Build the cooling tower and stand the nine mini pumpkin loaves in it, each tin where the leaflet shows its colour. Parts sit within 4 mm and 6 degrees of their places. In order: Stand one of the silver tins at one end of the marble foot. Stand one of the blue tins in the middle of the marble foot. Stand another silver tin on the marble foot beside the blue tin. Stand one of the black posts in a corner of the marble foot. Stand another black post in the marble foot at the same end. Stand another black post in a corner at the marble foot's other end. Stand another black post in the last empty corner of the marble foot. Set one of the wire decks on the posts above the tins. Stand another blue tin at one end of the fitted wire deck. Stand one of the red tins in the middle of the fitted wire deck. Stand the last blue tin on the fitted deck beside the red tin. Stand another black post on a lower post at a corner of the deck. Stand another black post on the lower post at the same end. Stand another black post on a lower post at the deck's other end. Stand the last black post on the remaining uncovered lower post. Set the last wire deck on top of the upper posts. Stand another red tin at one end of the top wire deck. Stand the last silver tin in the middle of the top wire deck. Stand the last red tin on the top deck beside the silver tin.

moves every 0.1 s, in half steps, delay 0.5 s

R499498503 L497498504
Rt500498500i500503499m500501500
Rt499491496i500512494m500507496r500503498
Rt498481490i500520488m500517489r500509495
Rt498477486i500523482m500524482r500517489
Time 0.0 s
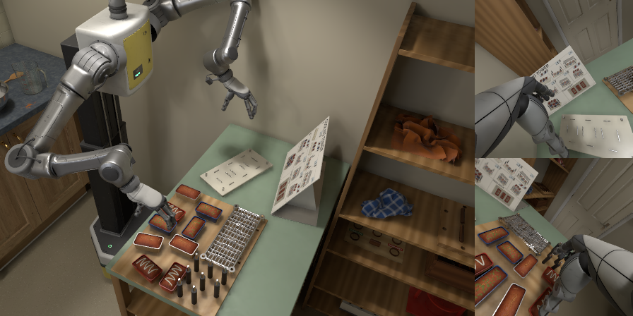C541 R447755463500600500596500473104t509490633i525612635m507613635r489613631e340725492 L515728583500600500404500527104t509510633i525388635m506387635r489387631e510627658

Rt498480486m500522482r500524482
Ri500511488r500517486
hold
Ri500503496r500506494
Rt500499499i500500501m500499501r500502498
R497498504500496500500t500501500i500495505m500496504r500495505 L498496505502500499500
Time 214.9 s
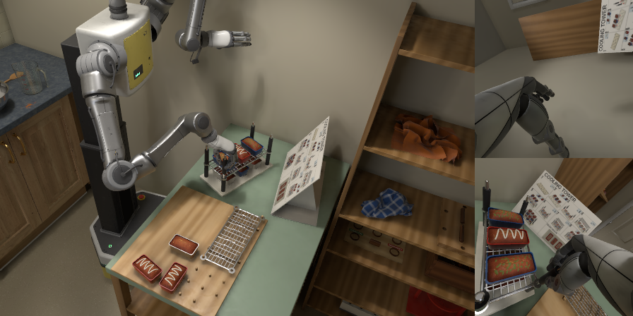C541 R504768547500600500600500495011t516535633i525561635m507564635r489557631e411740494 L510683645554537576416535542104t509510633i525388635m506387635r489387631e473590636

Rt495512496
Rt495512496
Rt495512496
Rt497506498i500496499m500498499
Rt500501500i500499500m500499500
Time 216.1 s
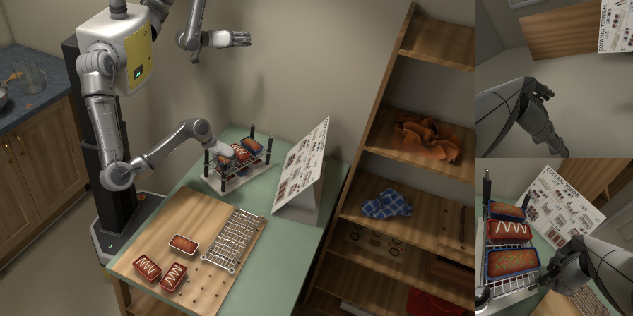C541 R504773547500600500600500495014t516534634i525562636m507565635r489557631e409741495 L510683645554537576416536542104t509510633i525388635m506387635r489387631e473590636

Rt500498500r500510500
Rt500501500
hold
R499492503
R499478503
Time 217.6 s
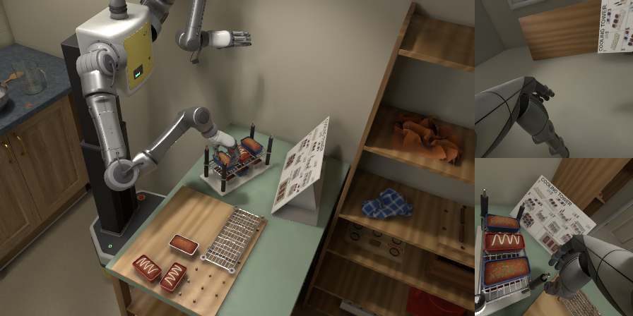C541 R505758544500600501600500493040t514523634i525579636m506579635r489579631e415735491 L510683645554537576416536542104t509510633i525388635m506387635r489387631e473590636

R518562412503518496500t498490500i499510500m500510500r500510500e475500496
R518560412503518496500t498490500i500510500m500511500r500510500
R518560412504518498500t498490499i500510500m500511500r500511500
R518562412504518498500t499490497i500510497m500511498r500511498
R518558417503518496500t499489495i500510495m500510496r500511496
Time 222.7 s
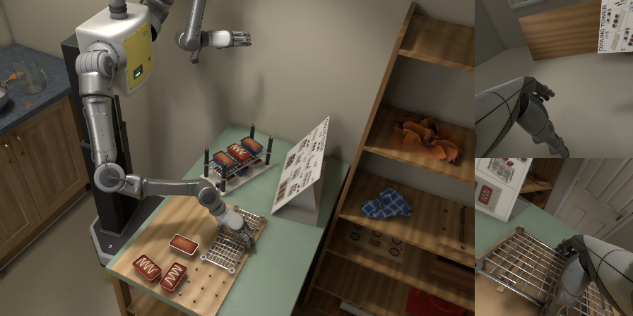C541 R517805487506599509590499456104t508486630i525619630m506620631r489620628e404741494 L510683645554537576416536542104t509510633i525388635m506387635r489387631e473590636

R499452503t498518503e502480478
R499434503t498518503e501472472
R499414503t498518503e501468470
R499396503t498518503r501497501e504462466
R499388503t498518503e508456464
R500384504500498500500t498518503e510452465
R499384510500492500500t498518503
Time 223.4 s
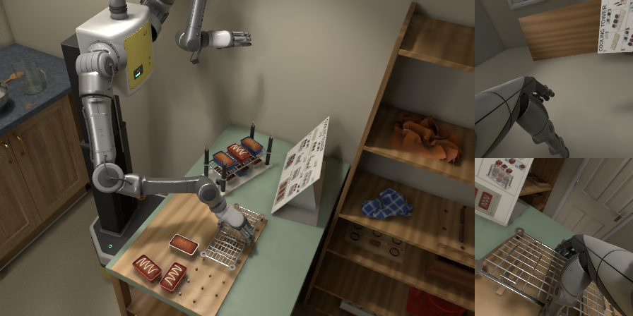C541 R517798486506599509590499455104t508486630i525619631m506620631r489620628e403738489 L510683644554537576416536542104t509510633i525388635m506387635r489387631e473590636

R499392519500484500500t498518503
R499408532501474502500t498518503r500497501
R500430541501466502500t498518503
R500460546500462500500t498518503
R500482546500460500500t498518503
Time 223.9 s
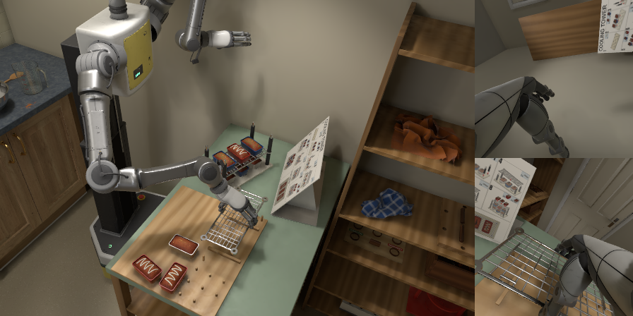C541 R517773487506599509590498456104t508486630i526619631m507620631r489620628e403729482 L510683644554537576416536542104t509510633i525388635m506387635r489387631e473590636

R498492547502460499500t498518503i499488503
R500494546502462499500t498518503
R498496547500462500500t498518503
R498496547500462500500t498518503
R500494546502462499500t498518503
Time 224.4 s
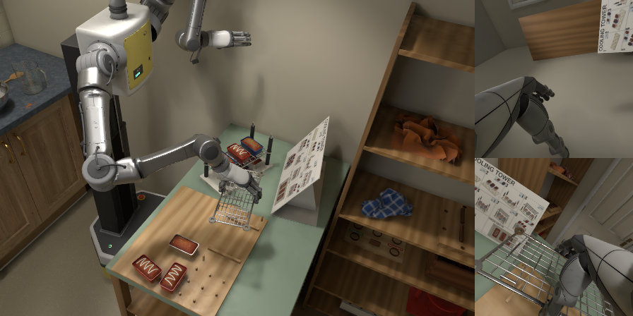C541 R517753495503600509598499479104t508486630i526619631m507620631r489620628e405717475 L510683645554537576416536542104t509510633i525388635m506387635r489387631e473590636

R500496546502462499500t498518503
R500496546500462500500t498518503
R498496547500462500500t498518503
R498494547500462500500t498518503r500498500
R498496547500462500500t498518503
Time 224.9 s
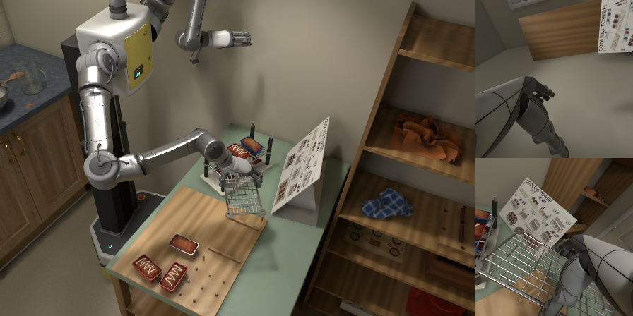C541 R517752508499599510598499519104t508486630i525619631m507620631r489620628e409712473 L510683645554537576416536542104t509510633i525388635m506387635r489387631e473590636

R498496547500464500500t498519503
R500496546500464500500t498519503r500499500
R498496547501462502500t498518503
R498496547501462502500t498518503
R498494547500462500500t498518503
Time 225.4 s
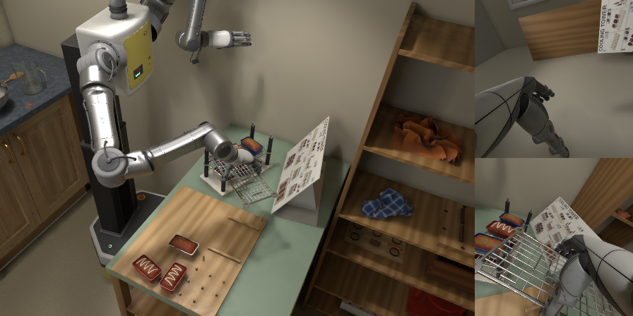C541 R517752520496599509585499553104t508486630i525619631m507620631r489620628e417709474 L510683644554537576416536542104t509510633i525388635m506387635r489387631e473590636

R498496547500462500500t498518503
R498496547500462500500t498518503
R498494547500464500500t498518503
R498496547500464500500t499518503m500495501
R498498547500462500500t499518503
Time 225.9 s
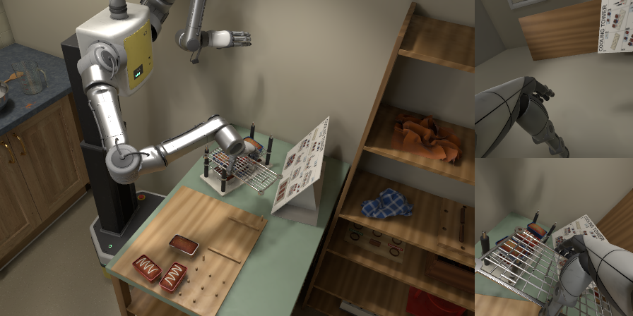C541 R517752531492599508563499577104t508486630i525619630m507620631r489620627e425709477 L510683645554537576416536542104t509510633i525388635m506387635r489387631e473590636

R498496547500462500500t499518503
R498494547500462500500t499518503
R498496547500464500500t499518503
R498496547500464500500t499518503
R498496547500462500500t499518503
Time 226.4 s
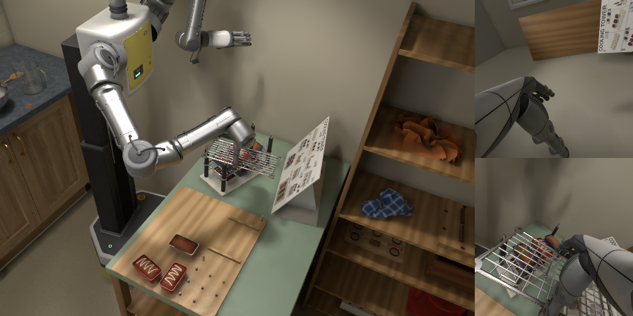C541 R517752542490599504532499595104t508486630i525619630m507620631r489620627e436708483 L510683645554537576416536542104t509510633i525388635m506387635r489387631e473590636

R497496548500462500500t499518503
R498496547500462500500t499518503
R498496547500464500500t499518503
R498496547499462498500t499518503
R497496548499462498500t499518503
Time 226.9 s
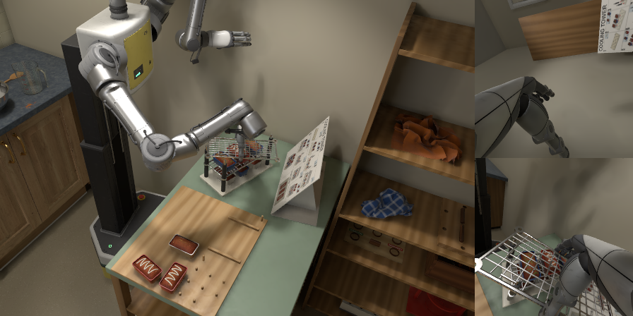C541 R517752554489599501497499600104t508486630i525619630m507620631r489620627e449708492 L510683645554537576416536542104t509510633i525388635m506387635r489387631e473590636

R497496548500462500500t499518503
R497498545500466500500t499518503
R499500539500470500500t499518503
R499508530500476500500t499518503
R496520518499486498500t499518503
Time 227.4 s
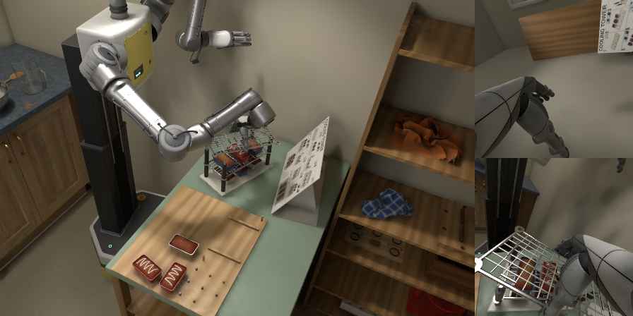C541 R517752566490599497461499592104t508486630i526619630m507620631r489620627e460706503 L510683645554537576416536542104t509510633i525388635m506387635r489387631e473590636

R498522508499494498500t499518503
R496514502t499518503
Rt499519503
Rt499519503
R498498501t499518503
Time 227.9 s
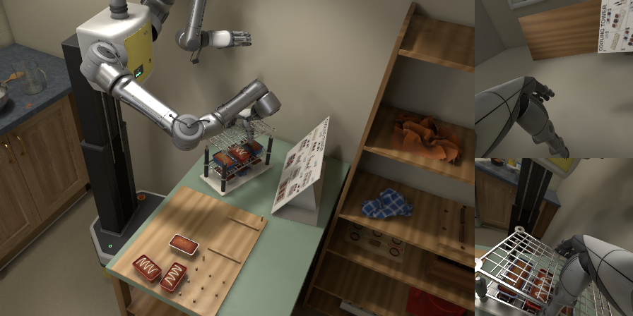C541 R517753577491599495435498576104t508486630i526619630m507620631r489620627e469705516 L510683645554537576416536542104t509510633i525388635m506387635r489387631e473590636

Rt499518503
Rt499518503
Rt499518503
Rt499518503
R496496500t499518503
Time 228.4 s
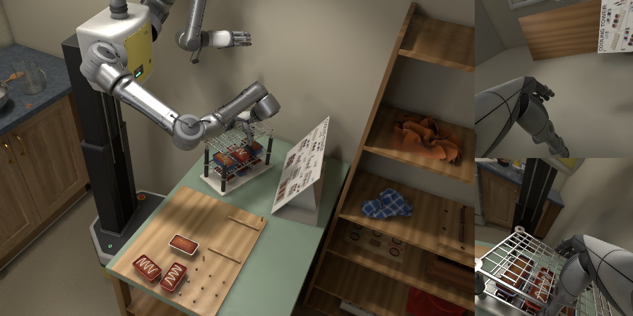C541 R517757577492599494433499574104t508487630i526619630m507620631r489621627e469707517 L510683645554537576416536542104t509510633i525388635m506387635r489387631e473590636

Rt499518503
Rt499518503
Rt499518503
Rt499518503
R498498501t499518503
R497506499502500499500t499519503
R497516499505498497500t499519503
R497524499t499518503
R497526499t499518503
R498524501t499518503
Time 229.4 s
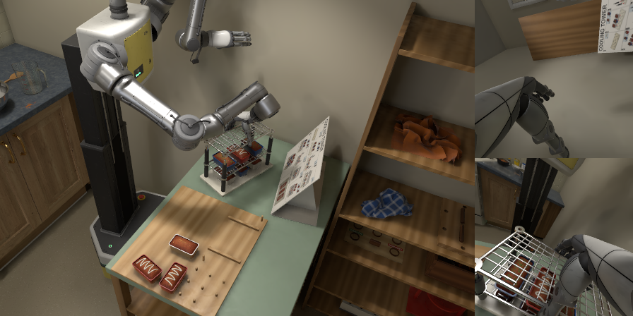C541 R517757577492599494433499575104t508487630i526619630m507620631r489621627e469707517 L510683645554537576416536542104t509510633i525388635m506387635r489387631e473590636

R496524502t499518503
R496528502t499518503
R498526501t499518503i498486504
Rt499517503i498485505m500499500
R496514500499500498500t498516503i498485505r500497501
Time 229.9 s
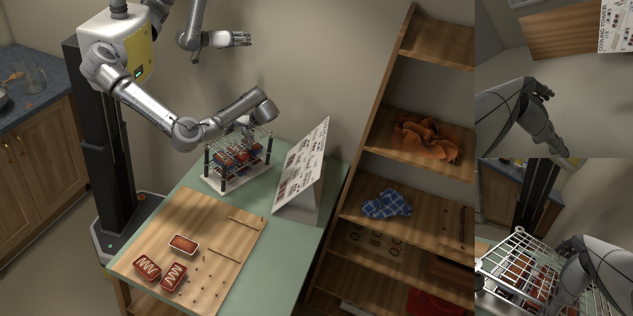C541 R517762577493600496433498574104t509487630i526620630m507620631r489621627e468710518 L510683645554537576416536542104t509510633i525388635m506387635r489387631e473590636

Rt499514503i499487505m500497501r500496501
Rt499514503
R498512501t499515503i499486505m500498501r500497501
R498502501t499515503r500498501e504492500
R496490500t499515503
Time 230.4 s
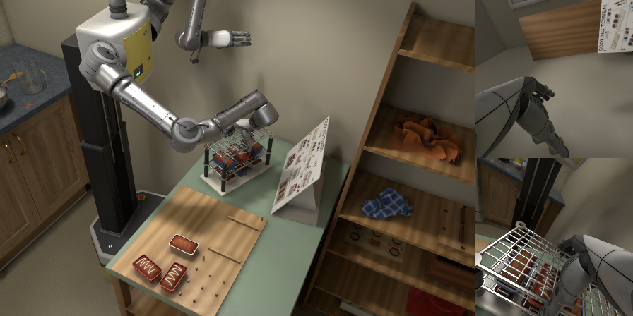C541 R517765577493600497433497574104t509489630i525622629m507616631r489621627e467711518 L510683645554537576416536542104t509510633i525388635m506387635r489387631e473590636

R496476500t499515503
R496462502t499515503r500497501
R496460502t499515503
R496468502t499516503m500498500
R496480502t499516503
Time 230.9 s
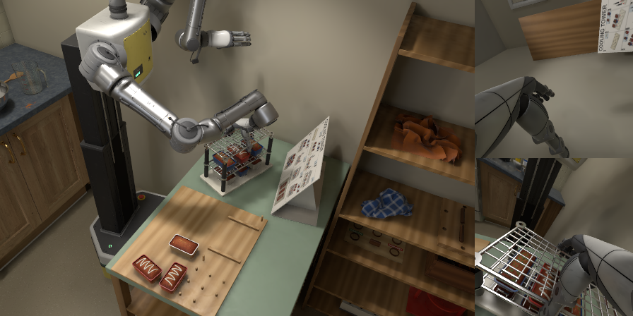C541 R517765577493600497433498574104t509488630i525622629m507616632r489620627e467710518 L510683645554537576416536542104t509510633i525388635m506387635r489387631e473590636

R497488504t499516503
R499494503t499516503
Rt499516503
Rt499516503
Rt499516503
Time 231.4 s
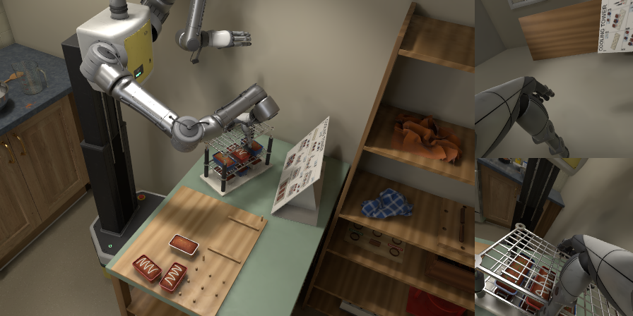C541 R517758577494600496433498574104t509488630i525621629m507616632r489620627e468707516 L510683645554537576416536542104t509510633i525388635m506387635r489387631e473590636

Rt499516503
R496506502500502500500t499516503
R498516501499502503500t499516503
R497528499t499516503
R498534501499502503500t499516503
R498532501t500516503
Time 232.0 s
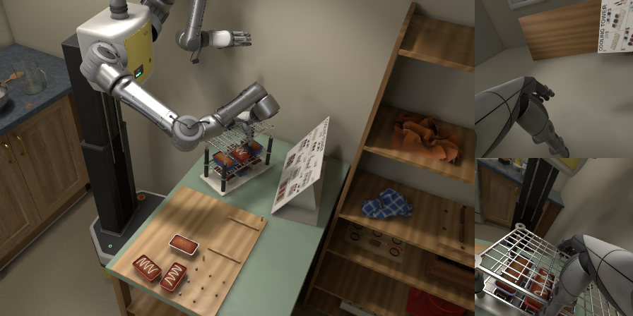C541 R517756577493600496433498574104t509488630i525621629m507616632r489620627e468707516 L510683645554537576416536542104t509510633i525388635m506387635r489387631e473590636

R498524501t500516503
R496520502t500516503
R496518502t500516503
R496516502t500516503
R498512501t500516503
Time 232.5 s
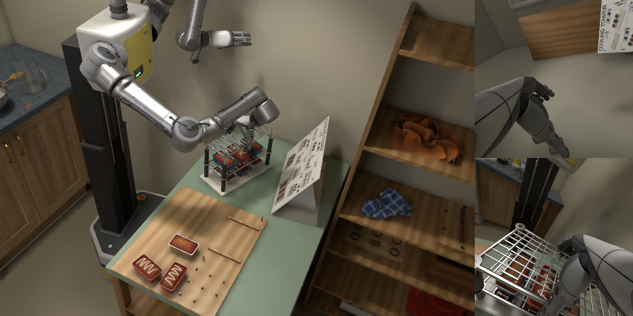C541 R517763577491599496434497575104t509488630i525621629m507616632r489620627e468710518 L510683645554537576416535542104t509510633i525388635m506387635r489387631e473590636

Rt500516503r500496501
Rt500516503
Rt500516503r500497501
Rt500516503
R497498499t500512503i499491504m500499500r500498501
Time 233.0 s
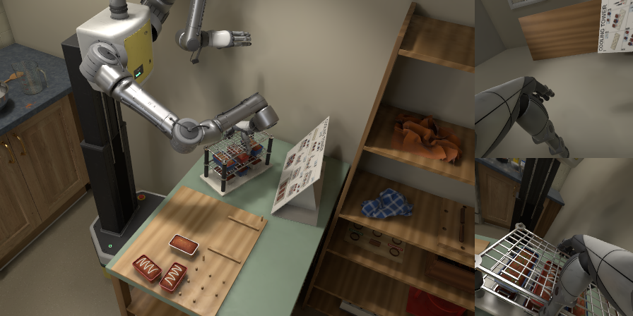C541 R517769577491599496434497575104t509488630i525621629m507616632r489621627e467712519 L510683645554537576416536542104t509510633i525388635m506387635r489387631e473590636

Rt500504501i500497501r500499500
R496498502t500500499i500499500m500501500r500500499
Rt500500499i500500499r500500499
Rt500499499m500501499r500501499
R498498501t500499499i500501499m500501498
Rt500497499i500503498m500503497r500503498
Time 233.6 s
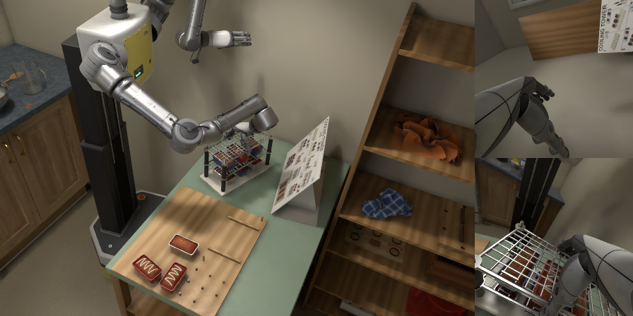C541 R517770577491600496434497575104t509487630i525622629m507616632r489621627e467712519 L510683645554537576416536542104t509510633i525388635m506387635r489387631e473590636

Rt500496499m500503497r500503498
Ri500501499m500503498r500502499
Rt500499500i500499501m500501500
R498496501t500498499m500502500
R498484501t500497499m500502500
